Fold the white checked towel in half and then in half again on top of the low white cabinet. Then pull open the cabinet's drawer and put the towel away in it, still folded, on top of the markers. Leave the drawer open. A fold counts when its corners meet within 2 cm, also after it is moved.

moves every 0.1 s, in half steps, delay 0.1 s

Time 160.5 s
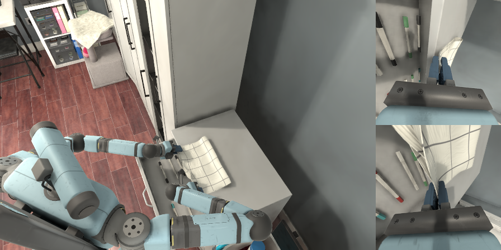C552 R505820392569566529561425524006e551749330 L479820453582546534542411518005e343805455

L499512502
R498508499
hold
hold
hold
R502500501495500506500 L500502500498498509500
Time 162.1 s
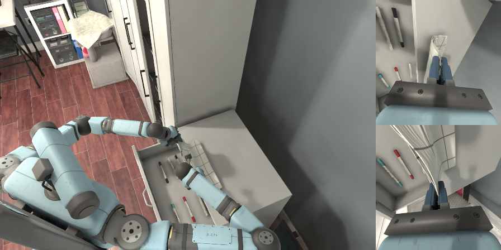C552 R504793390534593512588464532004e551737307 L478793452553582522575443532005e360775465

R484448488490498523500 L484446488489500525500
R488464492493500518500 L488462492493500518500
R491478495496500510500 L492476493495500512500
R495490496 L495490496
R498498499499500502500
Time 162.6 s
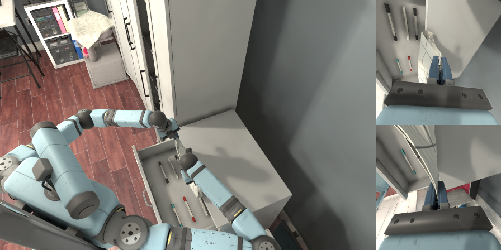C552 R501782388519598506592480535004e551735304 L475782449538591516584459535005e364768465

hold
L502500501
hold
hold
hold
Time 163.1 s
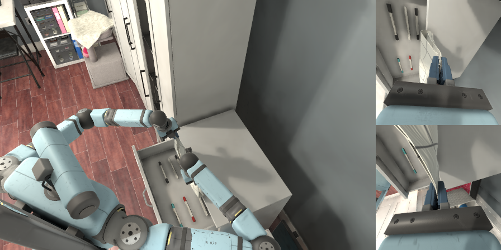C552 R501782388519598506592480535004e551735304 L475782449538591516584459535005e365768465

hold
hold
L499500502500500503500
hold
L500500500
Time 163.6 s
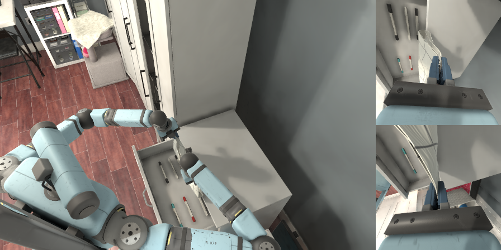C552 R501782388519598506592480535004e551735304 L475782450537592516585460535005e365768465

hold
hold
hold
hold
hold
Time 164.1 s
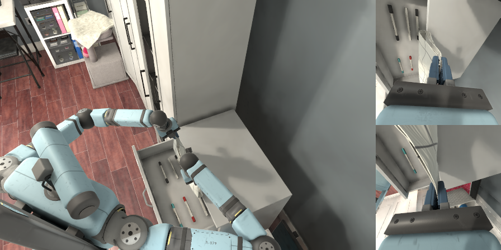C552 R501782388519598506592480535004e551735304 L475782450537592516585460535005e365768465

hold
hold
hold
R498500499500504503500 L498502499
R498502499500508503500 L497504497499500502500
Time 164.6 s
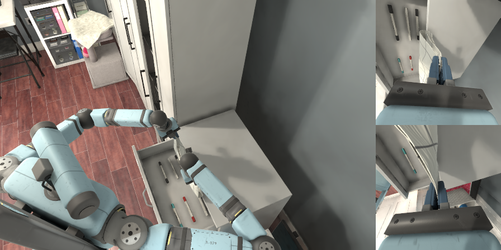C552 R500782388518598506592481534004e551735304 L475782449537592516585460535005e365768465

R497504497499516502500 L494504498497500503500
R493508496499524502500 L493506496498500506500
R490510494500530503500 L491508495498500506500
R490510494500534503500 L490510494496500507500
R490508494500534503500 L488510492496500507500
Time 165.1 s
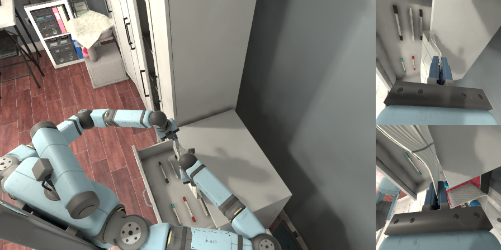C552 R498784387517598501598483511004e551736306 L473784448533594514586465536005e364769465

R490508494500536503500e501494508 L490510494496500507500
R489510491502536504500e498496506 L488510495498500509500
R489510491502534504500e499498502 L488510495498500509500
R491512492500532503500 L488510495496500507500
R492514493499528502500 L490512496498500506500
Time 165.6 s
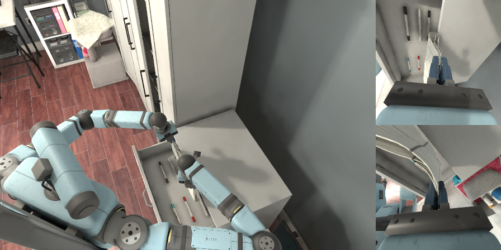C552 R496787385514599498597486479005e551735308 L470787446526596511589472537005e364770465

R494518495 L493516499499498507500
R498520496500502500500 L496520502
R503526497500488500500 L499524504499500504500e497502500
R506530500498476499500 L500530506499500504500
R507532501500468497500 L503532505
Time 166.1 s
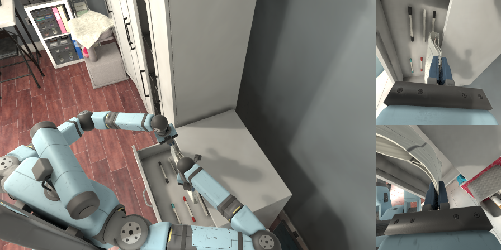C552 R495792384513599498597486480004e551736308 L469792446523597509589476538005e364771464

R507532501500464497500 L505532504500500503500
R506532500500464497500 L505532504
R506532500501464498500 L505532504500500503500
R506532502501464498500 L506532502499500504500
R506532502500464497500 L507532501
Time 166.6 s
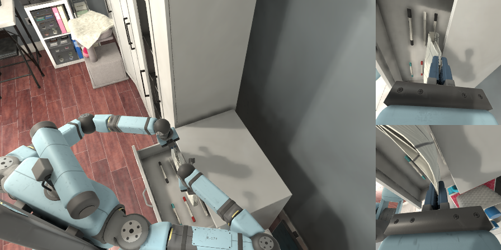C552 R497802385516599503597484516004e551739306 L471802447520598509590478538005e365775462

R504536501500468497500 L506536502
R503542503501472498500 L503542503
R502552501501480498500 L500552500e494520495
R498560499501488496500 L498562499500500497500e488526495
R493566496501494496500e502512528 L491566498e483532496
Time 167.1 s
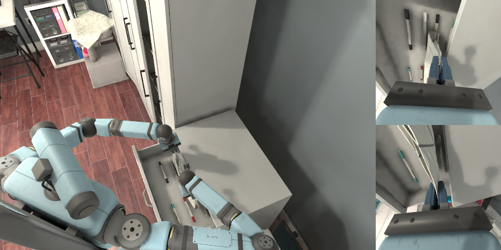C552 R497813385517598507591482536004e551742307 L471813447520598509590478538005e365779461

R485566495503498497500e502514534 L484566494501500498500e478534494
R477564490e501520538 L477564490e476534495
R469560487500500497500 L471562488e471534496
R466556487 L466558487499500502500e470532498
R465552485501498498500 L465552485e469528499
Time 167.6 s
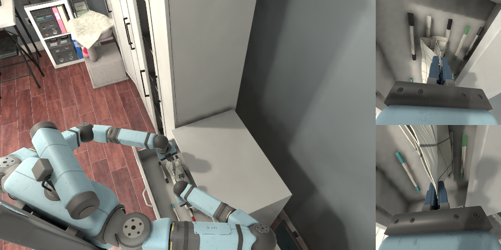C552 R491833383520598508590479537004e552748319 L465833444521597509590477538005e357790460

R463546484 L463546484499500502500
R463542484 L463544484499500504500
R463538484499500502500 L463540484
R465536485 L463536484
R469532487 L466530487499500502500
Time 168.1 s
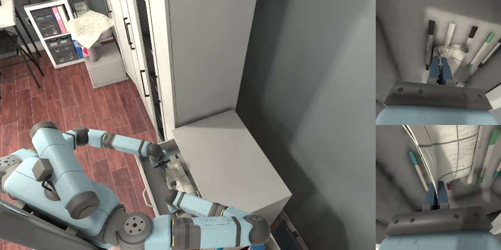C552 R481844378520598508590479538004e550757329 L455844440519598509590479538005e348797459

R474526488 L472526489
R481518491 L482518493499500502500
R487512494 L488512495
R494506498499500502500 L493508496
hold
